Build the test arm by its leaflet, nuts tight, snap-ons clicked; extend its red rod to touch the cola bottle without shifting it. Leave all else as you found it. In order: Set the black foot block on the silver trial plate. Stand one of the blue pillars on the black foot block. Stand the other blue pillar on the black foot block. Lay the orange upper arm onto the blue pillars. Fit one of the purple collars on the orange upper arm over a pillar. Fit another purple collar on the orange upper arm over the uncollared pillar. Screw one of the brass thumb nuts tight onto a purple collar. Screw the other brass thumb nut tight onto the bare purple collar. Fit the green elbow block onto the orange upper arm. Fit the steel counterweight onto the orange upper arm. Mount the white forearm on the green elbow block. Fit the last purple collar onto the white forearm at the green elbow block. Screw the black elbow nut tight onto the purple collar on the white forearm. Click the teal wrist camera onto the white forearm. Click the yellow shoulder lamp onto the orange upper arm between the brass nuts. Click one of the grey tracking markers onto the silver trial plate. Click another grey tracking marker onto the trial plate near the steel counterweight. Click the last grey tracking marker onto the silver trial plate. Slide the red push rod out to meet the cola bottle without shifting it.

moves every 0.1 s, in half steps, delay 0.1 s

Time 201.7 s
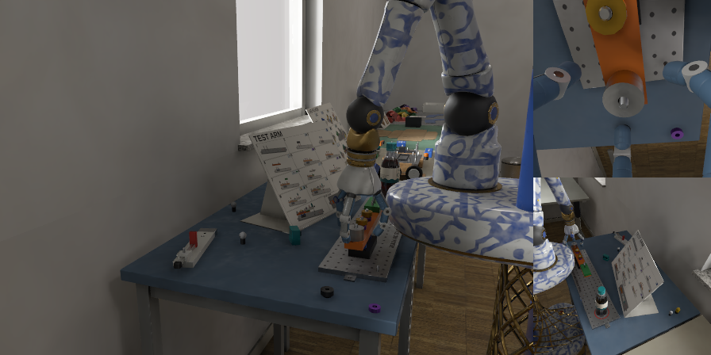C514 R547587481496600507547508412081t500451647i543524647m458524647e584451483

hold
Rm499500500
R500494500500502500500
R496472501498510501500
R487450506498522501500
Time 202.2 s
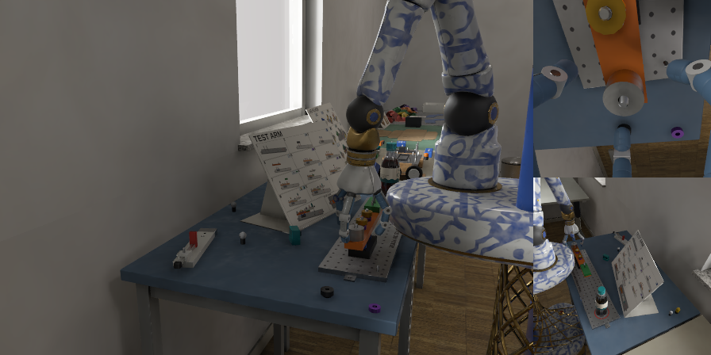C514 R547584481496600506544507410085t500449647i544525647m456525647e587450485

R458452525497550503500
R423468541495576504500e485506501
R397488550495578504500
R386504551497570503500
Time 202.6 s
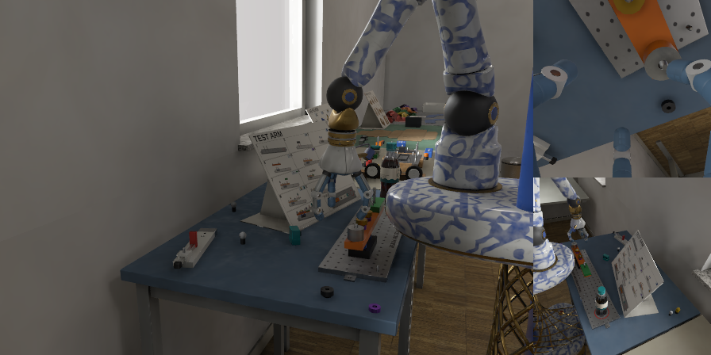C514 R535577487497600504504505400085t500449647i544525647m456525647e588449487

R383510554497564503500
R383514553497560505500
R385514552497560505500e418556490
R385514552497560505500e420564493
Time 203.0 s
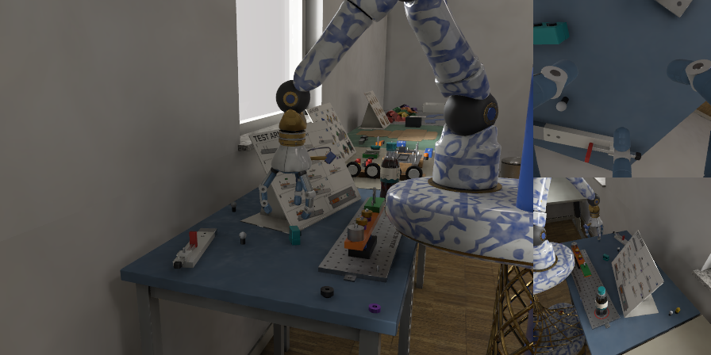C514 R507579500498600503451502413085t500449647i544525647m456525647e566462484

R382514551497558505500e421570504
R382514551497560505500e424576511
R385514552496560506500e424584519
R385516552496560506500
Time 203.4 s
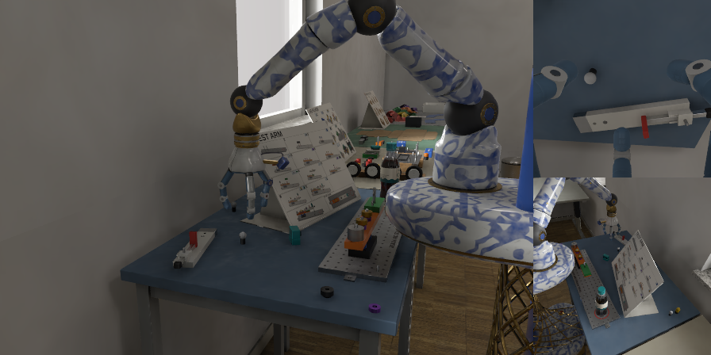C514 R481582512498600502417499444085t500449647i544525647m456525647e549479486

R383520553497564505500
R388528549495566504500
R414542538496562506500
R441550526496556508500
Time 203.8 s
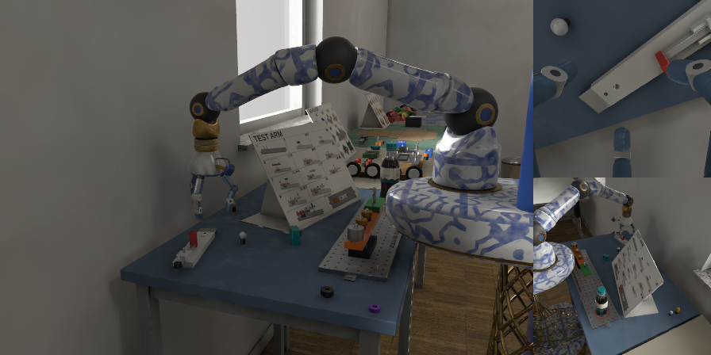C514 R458588522498600501401498489085t500449647i544525647m456525647e535503497

R465544514496544508500
R484536508497530505500
R493520504499516503500
hold
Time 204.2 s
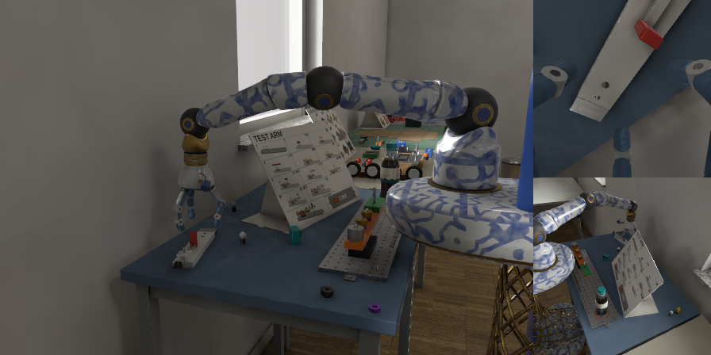C514 R454595524495600500401495513085t500449647i544525647m456525647e532512501

R500500500
hold
R500504500501500502500
R498522501
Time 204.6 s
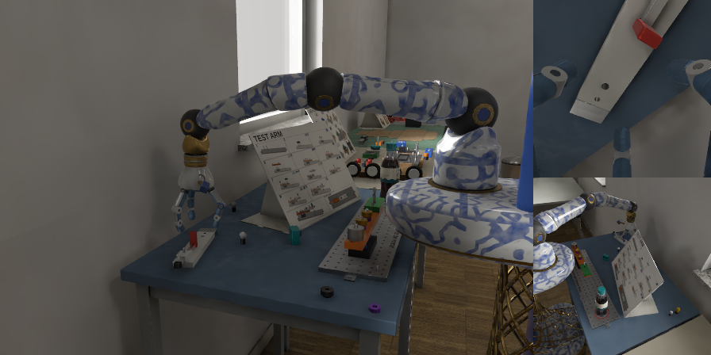C514 R453596525495600500401495514085t500449647i544525647m456525647e532513501

R496542499
R496546499
R498540501501498502500
R500528500
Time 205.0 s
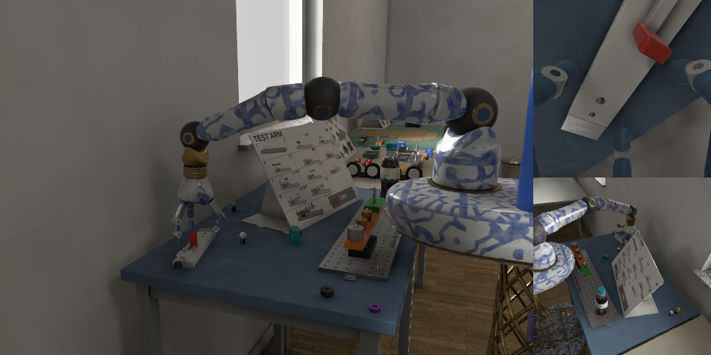C514 R453605525494600501401494514085t500449647i544525647m456525647e531519503

R500518500
R498510501
hold
hold
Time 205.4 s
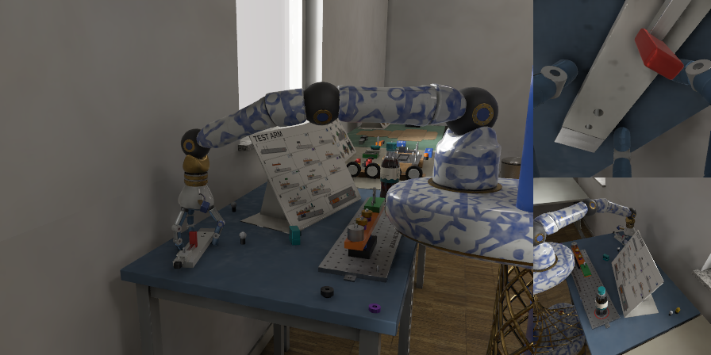C514 R452607525494600501401494513086t500449647i544525647m456525647e531521503

R501500502t500503500i498499500m502499500
R499500504t500505500i496498500m504498500
Rt500505500
Rt500505500i496498500m504498500
Rt500505500i496497500m504498500
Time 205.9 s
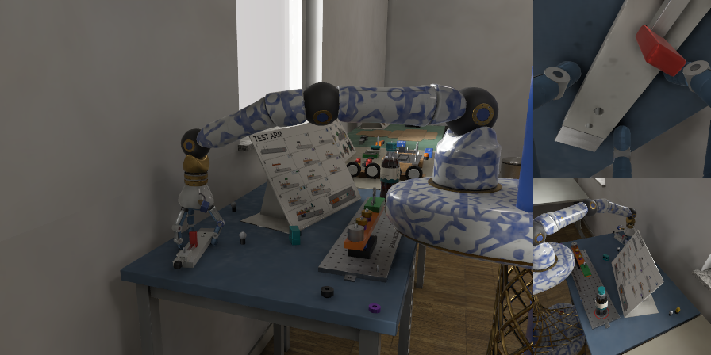C514 R452607525494600501401494513078t500453647i541524647m459523647e531521503

Rt500505500i496497500m504497500
Rt500505500i496497500m504497500
Rt500505500i495498500m504497500
Rt500500499i495498500m505498500
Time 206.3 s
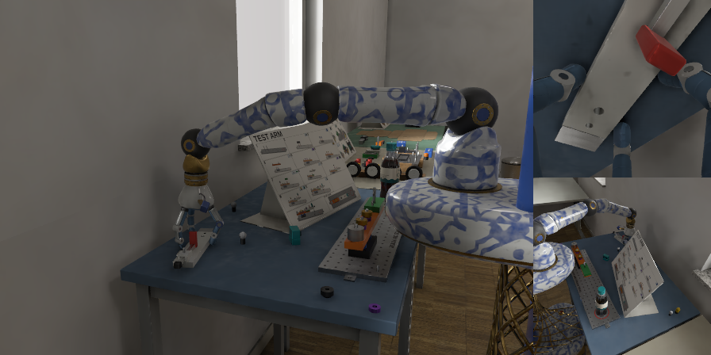C514 R452607525494600501401494513069t500457647i537521647m463521647e531521503

Rt500499500i495498500m505498500
Ri495497500m505498500
Ri496497500m504497500
Ri495497500m504497500
